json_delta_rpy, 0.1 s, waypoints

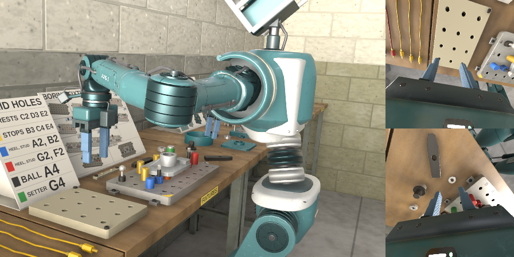R 294 -224 115, 9 12 -99, -80 60 0, 42. L 329 410 167, 0 0 -100, 0 -100 0, 50. Base. Camera -266 1133 431, 42 -89 -20, -90 -44 6

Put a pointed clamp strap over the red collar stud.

{"right": {"position": {"x": -10.2, "y": -60.0, "z": -53.5}, "rotation": {"roll": -5.6, "pitch": 4.0, "yaw": -11.7}}, "left": {"position": {"x": 0.5, "y": -0.3, "z": 0.7}, "rotation": {"roll": -0.4, "pitch": 0.1, "yaw": 0.6}}, "base": {"forward": 0.7, "left": -0.1, "turn_left": 0.0}}
